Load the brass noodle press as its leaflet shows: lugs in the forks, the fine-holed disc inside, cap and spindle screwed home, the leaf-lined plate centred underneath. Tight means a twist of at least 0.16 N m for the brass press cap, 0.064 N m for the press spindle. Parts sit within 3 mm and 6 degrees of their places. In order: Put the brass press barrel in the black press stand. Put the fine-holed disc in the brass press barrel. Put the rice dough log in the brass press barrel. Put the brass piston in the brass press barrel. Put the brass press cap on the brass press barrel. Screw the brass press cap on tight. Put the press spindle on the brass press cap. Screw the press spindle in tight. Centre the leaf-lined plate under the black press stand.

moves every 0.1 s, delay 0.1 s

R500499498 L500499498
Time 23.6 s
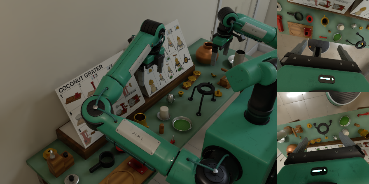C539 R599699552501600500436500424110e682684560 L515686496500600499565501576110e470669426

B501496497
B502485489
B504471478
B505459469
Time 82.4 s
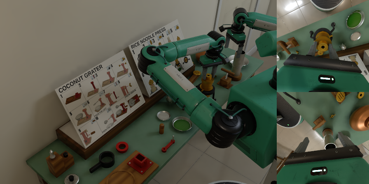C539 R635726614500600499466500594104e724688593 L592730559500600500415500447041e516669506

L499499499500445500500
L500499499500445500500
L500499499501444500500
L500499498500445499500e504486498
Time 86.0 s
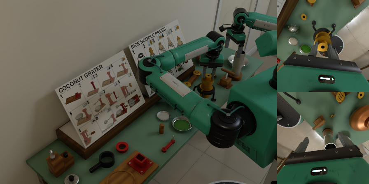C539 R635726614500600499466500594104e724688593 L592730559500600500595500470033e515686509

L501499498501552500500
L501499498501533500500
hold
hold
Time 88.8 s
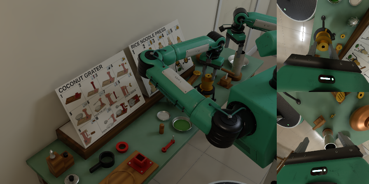C539 R635726614500600500466500594104e724688593 L592730559500600500407500538041e515674507

L500499499500445500500
L500499499500445500500
L499499499500444499500
L499499498500444499500e502488498
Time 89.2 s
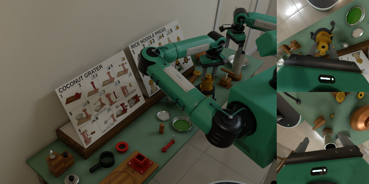C539 R635726614500600499466500594104e724688593 L592730559500600500410500456041e516671506

L499499498500445500500
L500499499500445500500
L500499499500445499500
L500499499501445499500
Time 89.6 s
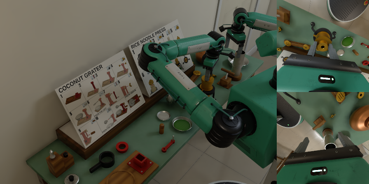C539 R635726614500600499466500594104e724688593 L592730559500600500471500404041e517665506

L500499498500444500500
L500499498500457500481
L500499499500480500500
L500499498500495499500
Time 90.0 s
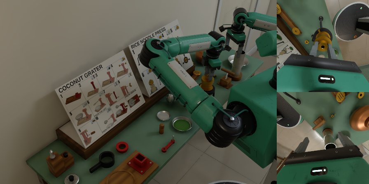C539 R635726614500600499466500594104e724688593 L592730559500600500530500405033e518661505

hold
L500499498500513500500
L500499498500535501500
L500499498500550501500
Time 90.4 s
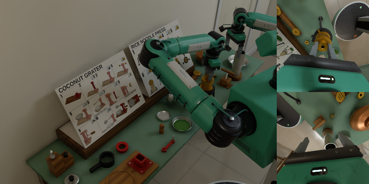C539 R635726614500600499466500594104e724688593 L592730559500600500507500400033e517663505

L500499498500555501500
L500499499500556500500
L500499499500555500500
L500499499500556500500
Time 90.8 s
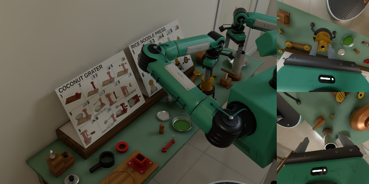C539 R635726613500600500466500594104e724688593 L592730559500600500432500427033e516668506

L500499499501556501500
L501499499501555501500
L501499499500555501500
L501499499500555500500
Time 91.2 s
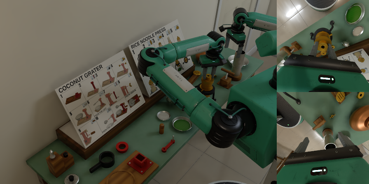C539 R635726614500600500466500594104e724688593 L592730559500600500400500501033e516673507

L501500499500556500500
L501500499500555500500
L501500499500555500500
L501500498501555500500
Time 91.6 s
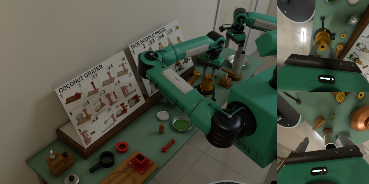C539 R635726614500600500466500594104e724688593 L592730559500600499434500575033e515677508

L501500498501555500500
L501500499500556500500
L501500499500556501500e500505501
L501500498501556500500
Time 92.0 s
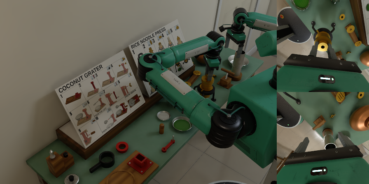C539 R635726614500600499466500594104e724688593 L592730559500600499511501599033e515680508

L501500498501555500500
L501500498501555500500
L502500498500555500500
L502500498500556500500
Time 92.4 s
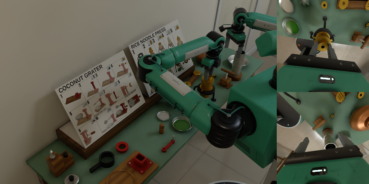C539 R635726614500600499466500594104e724688593 L592731559500600500581501559033e515683508

L501500498501556500500
L501499498501556500500
L501499498500555500500
L501499498500555500500
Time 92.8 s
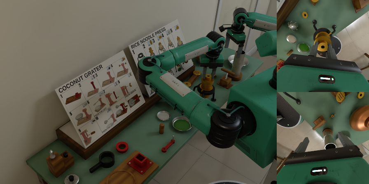C539 R635726614500600499466500594104e724688593 L592731559500600500598500480033e515685509

L501499498500556500500
L501499498500543500500
L501499498501521500500
hold
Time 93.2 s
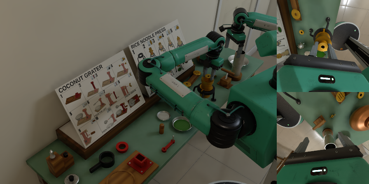C539 R635726614500600499466500594104e724688593 L592731559500600500569500428033e515687509

hold
L501499498500499500510
L501499498500499500508
L500499498501496500500
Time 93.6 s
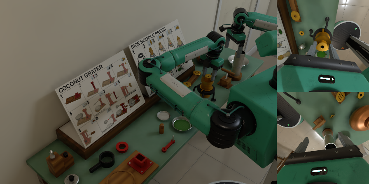C539 R635726613500600500466500594104e724688593 L592731559500600500569500428041e515687509

L499499499501479499500
L499499499500460499500
L500500499500450499500
L500500499500449500500
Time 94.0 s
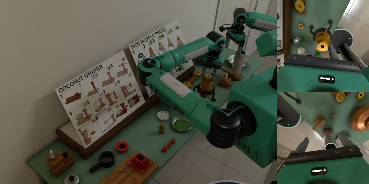C539 R635726614500600499466500594104e724688593 L592731559500600500595500470041e515686509

L500499499500449500500e501492500
L500498498500449499500
L499499498500449499500
L499500499500450499500
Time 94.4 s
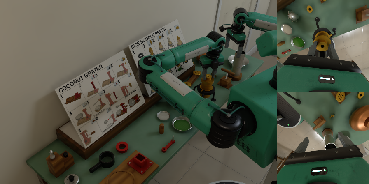C539 R635726614500600500466500594104e724688593 L592731559500600500589500545041e515683508

L500499499500449500500
L500499498500448500500
L500499498501449499500
L499499499501452499481
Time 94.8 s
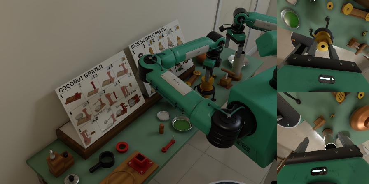C539 R635726614500600499466500594104e724688593 L592731559500600500532500595041e515681508

L499499499500471500500
L500499499500490500500
hold
L500499498500504500500
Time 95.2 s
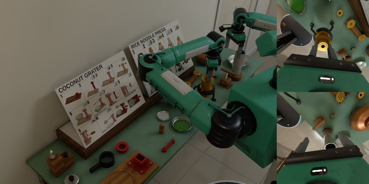C539 R635726614500600499466500594104e724688593 L592731559500600500506500600034e515680508

L500499498500522500500
L500499498500541500500
L500499499500550500500
L500499499500553501500
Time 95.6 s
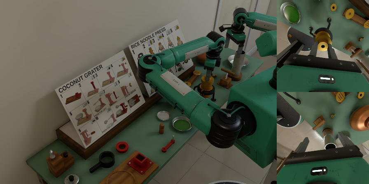C539 R635726613500600500466500594104e724688593 L592731559500600500555500584034e515682508

L500499499500552501500
L501499499500552500500
L501499499500553500500
L501499499500551501500
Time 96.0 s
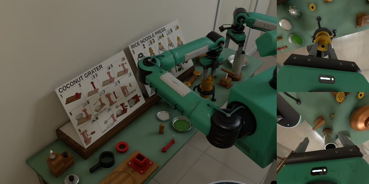C539 R635726614500600500466500594104e724688593 L592731559500600500598500520034e515685508

L501499499500552501500
L501499499500548500500
L501499499500531500500
hold
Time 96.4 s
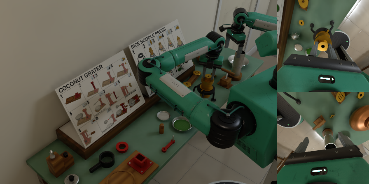C539 R635726614500600499466500594104e724688593 L592731559500600500591500458033e515686509

L502499499501503500500
hold
R500501498501499500500 L502499499500501500517
R499510495501493500500
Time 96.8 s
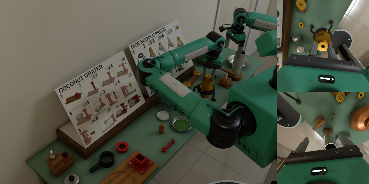C539 R635727613500600500465500594104e724688592 L592731559500600500590500457045e515686509

R498521491500485500500 L500497499
R497533489500477500500 L499485498
R497539488500472500500 L497473498
R497536488500475500500 L490473498501497500500
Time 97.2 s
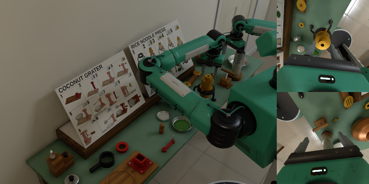C539 R634740610500600500438500578104e725692592 L592725559500600500590500456050e515683509

R498528491500482500500 L479480498500494500519
R498514494501491500500 L463489496500491500500e479494480
R499504497 L451495495500489500537
R499499498500500500500 L448500495500489500500
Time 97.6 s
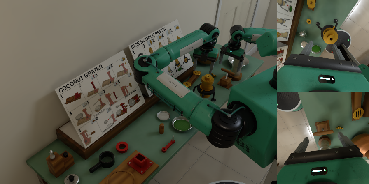C539 R633748607500600500426500567104e725695592 L575720557500600500595500469088e507680500

L447503496500489500518
L448505496500488500500
L448505495500488500504
L447505495500489500500
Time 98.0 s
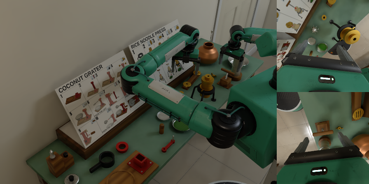C539 R633748607500600500426500567104e725695592 L555722556500600500599500484110e495683487

L448504496500489500500
L448503496500489501500
L449502496500489501500
L457500496500491500500
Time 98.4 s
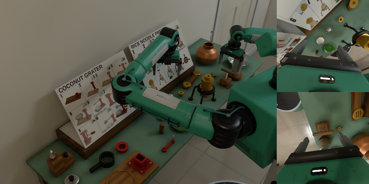C539 R633748607500600500426500567104e725695592 L532723555500600500600500501110e489685475

L466498497500494500500
L482498498
L494498499
hold
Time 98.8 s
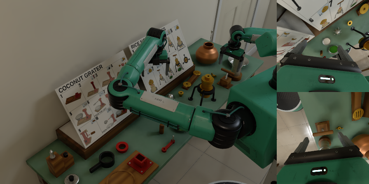C539 R633748607500600500426500567104e725695592 L523723555501600500600499506110e487686471

hold
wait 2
L500500498
R499498499 L500500497
hold
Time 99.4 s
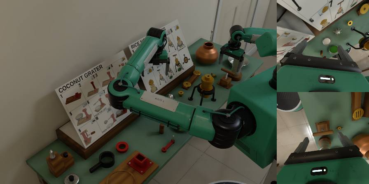C539 R633748607500600500426500567104e725695592 L523723554500600500600500506110e487686471

hold
hold
R501510499
R501521499e500505500
R501525499e497504501
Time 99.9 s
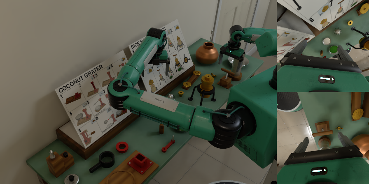C539 R633751607500600500426500567104e725696592 L523723554500600500600500506110e486686471

R500520499e498505501 Le501497502
R500511499
hold
hold
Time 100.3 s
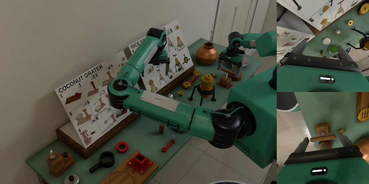C539 R633758607500600500426500567104e725698592 L523723554500600500600500506110e486685471

R500499499500501500470
hold
hold
hold
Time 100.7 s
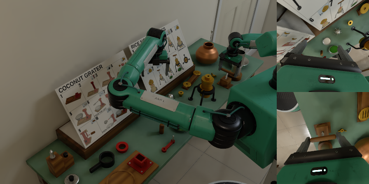C539 R633758607500600500426500568083e725698592 L523723554500600500600500506110e486685471

hold
hold
R500484498
R500470498
R500464499
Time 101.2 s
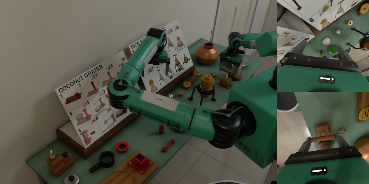C539 R633754607500600500426500567083e725696592 L523723554500600500600500506110e486685471

R499464498
R497466496500498500500
R494467493500497500500
R488463486500497500500
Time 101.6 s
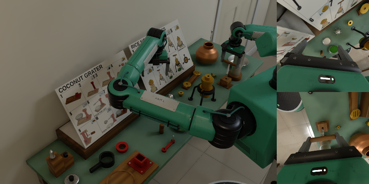C539 R633739606500600500425500566083e724692593 L523723554500600500600500506110e486685471

R482457479500496499500e478482509
R478455475500495499500
R478457474500495500500
R478457473500495500500
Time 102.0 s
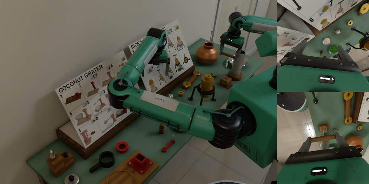C539 R625722598500600500421500561083e714684596 L523723554500600500600500506110e486685471

R477459472500496500500e469473506
R475463469500496500500e469466503
R473468466500495500500e467471502
R470478462500495500500e462480503
